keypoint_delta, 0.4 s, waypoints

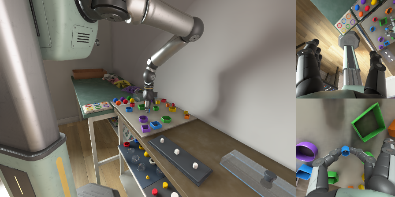R 17 400 821, 1 100 6, 24 -6 97, 16, tips 0 -18 144, 23 95 136, 0 15 146, -23 95 136. L -378 -6 885, 0 100 0, 97 0 -24, 126, tips 0 76 145, 23 -74 147, 0 -74 147, -23 -74 147. Camera 435, 2 36 93, 100 -4 0

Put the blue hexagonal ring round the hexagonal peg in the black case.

R533464467505499513494500485t500507497i500493505m500488496r500493505 L500500500500500500500500499
